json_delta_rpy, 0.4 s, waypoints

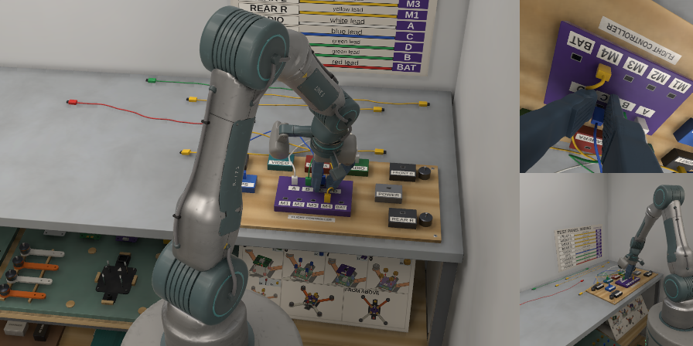R 351 -315 822, 23 2 -97, 25 96 8, 13. Base. Camera -881 94 1964, 74 -17 -65, -24 -97 -3

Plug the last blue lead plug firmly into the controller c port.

{"arm": {"position": {"x": 1.1, "y": 1.3, "z": 0.1}, "rotation": {"roll": 0.0, "pitch": 0.3, "yaw": -0.1}, "grip": 0.24}, "base": {"forward": 0.1, "left": 0.0, "turn_left": 0.0}}
